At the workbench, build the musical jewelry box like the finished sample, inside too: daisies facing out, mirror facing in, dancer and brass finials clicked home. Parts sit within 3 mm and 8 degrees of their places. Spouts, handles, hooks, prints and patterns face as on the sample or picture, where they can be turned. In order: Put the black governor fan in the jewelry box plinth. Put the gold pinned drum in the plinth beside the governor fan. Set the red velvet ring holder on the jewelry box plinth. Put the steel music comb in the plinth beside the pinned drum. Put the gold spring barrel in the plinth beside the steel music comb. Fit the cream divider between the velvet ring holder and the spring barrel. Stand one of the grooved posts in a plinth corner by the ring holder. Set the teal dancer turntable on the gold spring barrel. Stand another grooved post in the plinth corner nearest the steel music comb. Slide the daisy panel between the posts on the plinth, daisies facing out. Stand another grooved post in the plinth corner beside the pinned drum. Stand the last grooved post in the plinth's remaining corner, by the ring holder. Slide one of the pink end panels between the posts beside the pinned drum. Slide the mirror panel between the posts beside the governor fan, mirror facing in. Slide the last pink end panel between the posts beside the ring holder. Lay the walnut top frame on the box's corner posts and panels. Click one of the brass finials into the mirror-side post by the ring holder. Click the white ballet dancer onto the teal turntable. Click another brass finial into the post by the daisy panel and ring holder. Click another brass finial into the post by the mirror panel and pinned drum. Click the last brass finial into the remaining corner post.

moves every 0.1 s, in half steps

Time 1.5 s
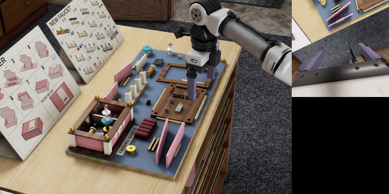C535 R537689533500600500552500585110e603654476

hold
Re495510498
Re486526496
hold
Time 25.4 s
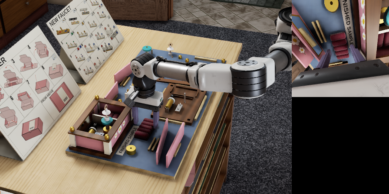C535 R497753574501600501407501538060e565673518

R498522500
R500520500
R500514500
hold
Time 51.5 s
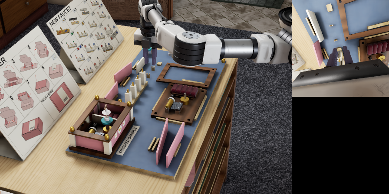C535 R500740656501600499593499463019e530677568

R432508594500504502500e479514607
R443518576
R462530551502502502500
R480536526
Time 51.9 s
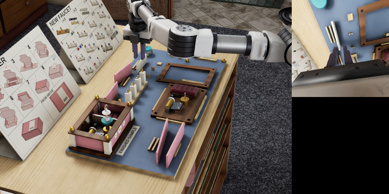C535 R490744669501600500592499462019e527681586

R489530510500502502500
R496518503
hold
hold
hold
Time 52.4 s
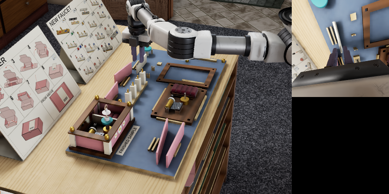C535 R490747670500600500592500461019e527683588

hold
hold
R500508500
R502516502
R502526502502498500500
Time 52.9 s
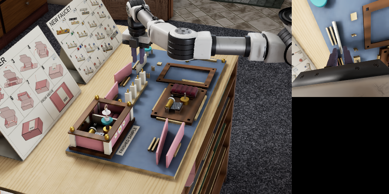C535 R490749670500600500592500461019e527684587

R500530502
R500526500e498510502
R500518500e499502504
hold
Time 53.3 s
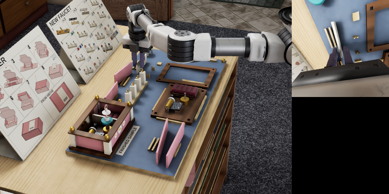C535 R490754670500600501592500462019e526686587

hold
hold
R500500500500500500480
hold
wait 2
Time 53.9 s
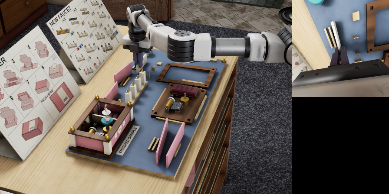C535 R490754670500600501592500462005e526686587

hold
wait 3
R500490502
R500478500
R503456495500506500500
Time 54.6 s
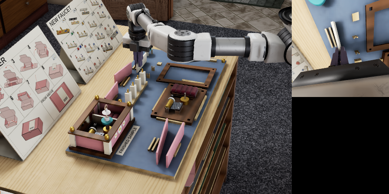C535 R490752670500600501592500462004e526685587

R510442484500514500500
R523444466500530500500e506466459
R536458446498546500500
R547478430498562500500
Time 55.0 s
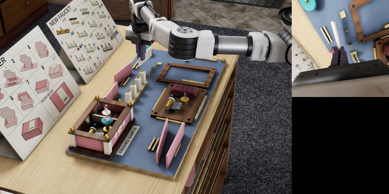C535 R494742664499600500584501445004e527679580

R552490421500570498500e518494410
R555500416500574498500e523500405
R555500416500574498500e528498408
R558500418500574498500e531500414
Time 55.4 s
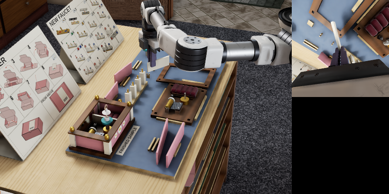C535 R504741648500600500547500412004e532679561

R556500418500574498500
R556500418500574498500
R556502418500572498500e544504420
R552502423500568498500
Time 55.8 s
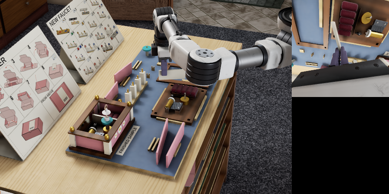C535 R516741632501600500499500400004e540680544

R547508430500562498500
R535520450500546500500
R522532470500528500500
R508530489498512500500
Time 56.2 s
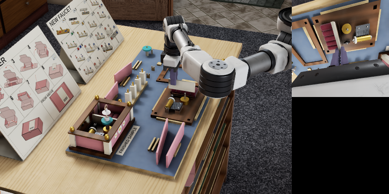C535 R523744621501600500466501406004e547683534

R503520495
R500510500500502500500
hold
hold
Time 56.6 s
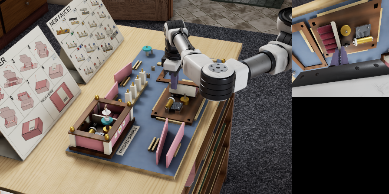C535 R523747620501600500464500407004e547684533

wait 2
R500502500
R500506500500498500500
R500512500
R500512500
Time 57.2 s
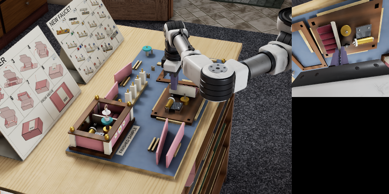C535 R523748620501600500464500407004e547685533

R500512500
R500508500
R500508500
R500508500
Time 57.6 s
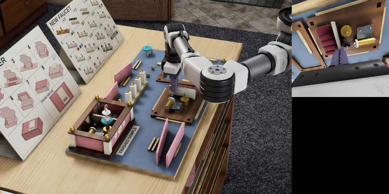C535 R523750620501600500465500406004e547686533

R500508500e499494504
Re500492500
hold
hold
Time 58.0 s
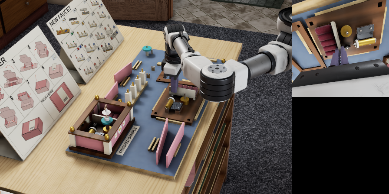C535 R523751620501600500465500407004e547685533

hold
R500500500
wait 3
R500500500500500500510
R500500500500500500508
hold
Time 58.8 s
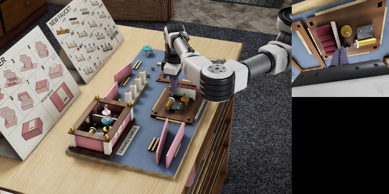C535 R523751620501600500465500406005e547685533

hold
hold
R500494500
R500484500500500500521
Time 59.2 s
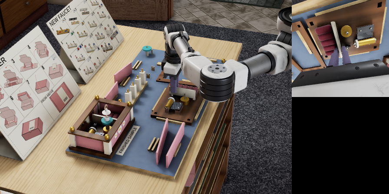C535 R523750620501600500465500406012e547685533

R494468503
R487454508
R468454525
R446464543e465478550
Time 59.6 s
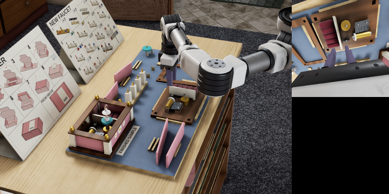C535 R519742624501600500465500406033e546682536

R424474559e455480570
R411474567
R411476567500500502500
R417478562
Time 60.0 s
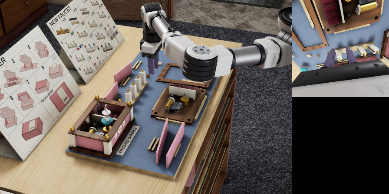C535 R505737635501600500464500407033e536679550

R433488551e472494565
R451500538
R471510521
R487516508
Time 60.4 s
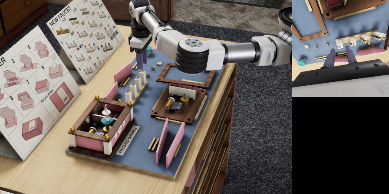C535 R494737643501600500464500407033e532679561

hold
R500506500
hold
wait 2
R500504500
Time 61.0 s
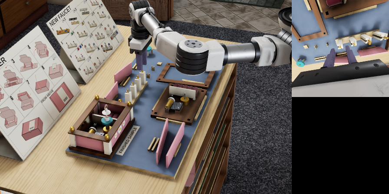C535 R494738643500600500465500407033e532680561

R500512500
R500524502500500502500
R500534502
R500542500
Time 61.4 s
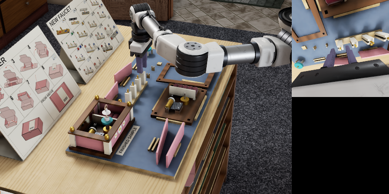C535 R494741644500600500464500407033e532683561

R500542500e500516498
R500538500
R502528500
R502520500
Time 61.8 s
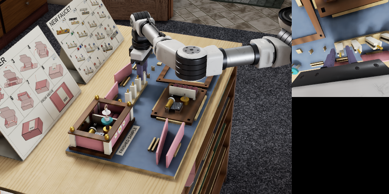C535 R494749644500600500465500407033e531686561

R500512500
hold
hold
hold
R500500500500500500477
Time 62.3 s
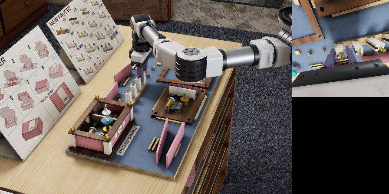C535 R494751644499600500465500407033e531687561

hold
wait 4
R500500500500500500492
hold
hold
